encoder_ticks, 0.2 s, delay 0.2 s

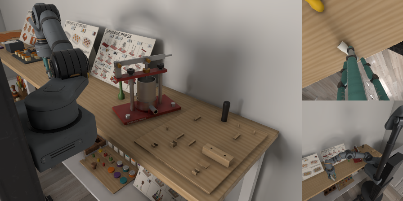R joints -41 -37 58 54 -26 79 42, 308 586 58, 6 2 -100, 25 -97 0, 58. Torso joints 765. Base. Camera -152 -612 546, 62 62 -47, 71 -71 0
1587,1632,2707,2657,1752,2947,2523,58,765,0,0,2048

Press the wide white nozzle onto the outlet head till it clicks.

1612,1606,2749,2673,1778,2869,2555,18,765,0,0,2048
